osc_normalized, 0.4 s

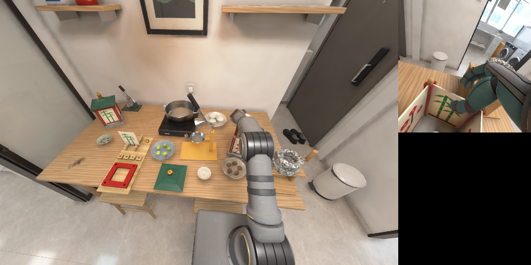R 605 -124 201, 33 -24 -91, -38 -92 11, 40, tips 13 13 104, 20 65 105, 6 65 105. Base. Head 6 46. Camera 21 167 788, 69 7 -72, 10 -100 0

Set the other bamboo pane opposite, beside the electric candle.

[-0.172, 0.284, 0.340, 0.042, 0.075, 0.415, 0.00, 0.000, 0.000, 0.000, 0.000, 0.000, 0.000, 0.000, 0.000, 0.000, 0.000, 0.000, 0.000, 0.000, 0.000]
